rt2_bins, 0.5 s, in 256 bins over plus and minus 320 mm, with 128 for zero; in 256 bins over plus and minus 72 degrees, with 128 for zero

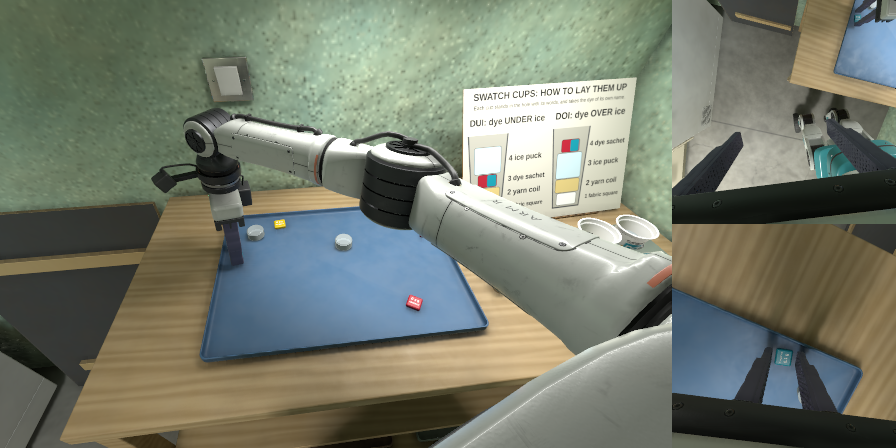R 613 -52 22, 1 9 -100, 99 -11 0, 36. L 342 278 426, 0 0 -100, 0 -100 0, 128. Base. Head -28 43. Camera 143 -39 491, 65 -34 -68, -47 -88 0

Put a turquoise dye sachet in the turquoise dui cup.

0 128 128 128 128 128 128 205 128 128 128 128 128 128 0 128 128 128 128 128
